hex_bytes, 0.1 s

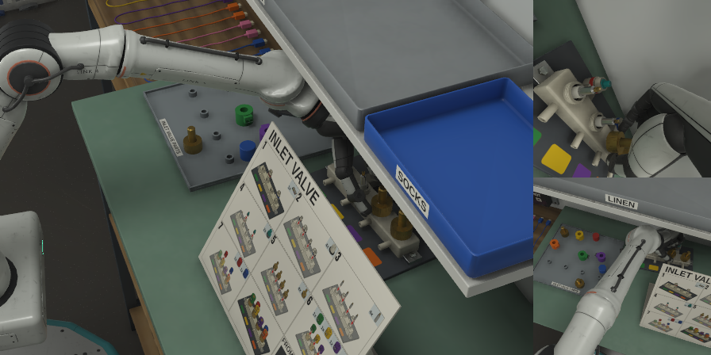R 178 1066 1100, 24 80 -54, 92 -1 40, 25, tips 21 34 177, 21 98 178, 9 60 98, -14 58 87, -30 57 79. Base. Camera 1130, -2 68 74, 100 3 0

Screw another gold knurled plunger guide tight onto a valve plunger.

8047FA8097DF7F37C6D0C7FF80E8008008008008018088208017FF816804806815800800800
